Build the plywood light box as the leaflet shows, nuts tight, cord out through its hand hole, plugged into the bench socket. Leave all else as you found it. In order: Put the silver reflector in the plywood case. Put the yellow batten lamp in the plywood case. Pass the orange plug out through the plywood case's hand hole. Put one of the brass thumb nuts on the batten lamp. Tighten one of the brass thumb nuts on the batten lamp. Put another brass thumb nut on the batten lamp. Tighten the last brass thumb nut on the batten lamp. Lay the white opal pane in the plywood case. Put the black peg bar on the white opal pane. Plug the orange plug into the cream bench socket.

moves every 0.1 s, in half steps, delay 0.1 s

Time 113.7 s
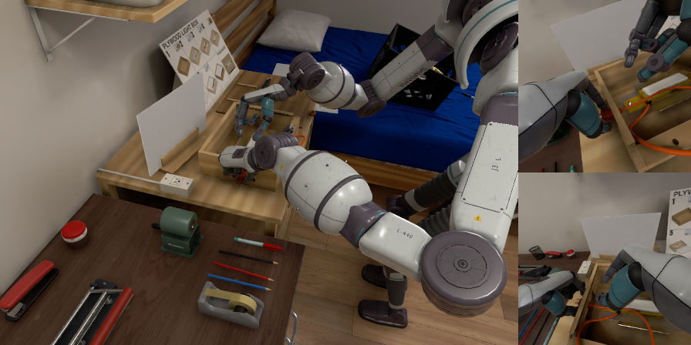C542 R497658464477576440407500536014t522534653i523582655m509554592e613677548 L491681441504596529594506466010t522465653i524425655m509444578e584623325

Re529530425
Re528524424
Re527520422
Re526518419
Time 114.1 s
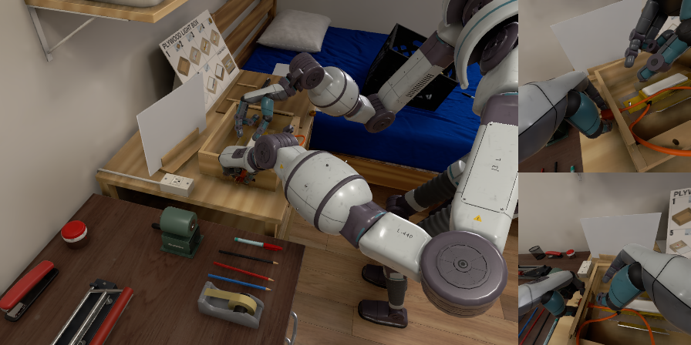C542 R497657464477576439406500535014t522534653i523582655m509554593e618682532 L491681442504596529594506466010t522465653i524425655m509444578e584623325

R500502500e526514419
R500502500e524510418
Re522506417
Re521502416
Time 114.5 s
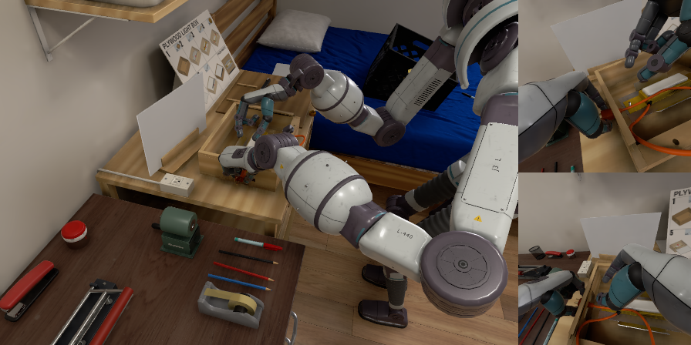C542 R497658464477576439406500535014t522534653i523582655m509554593e624685515 L491681442504596529594506466010t522465653i524425655m509444578e584623325

Re519496415
R501502498e519492415
R504500506t500499500i500502500e515492436 L500500496
R514490534497500501500t500495500i499505500e509506514 L496498478500498500500
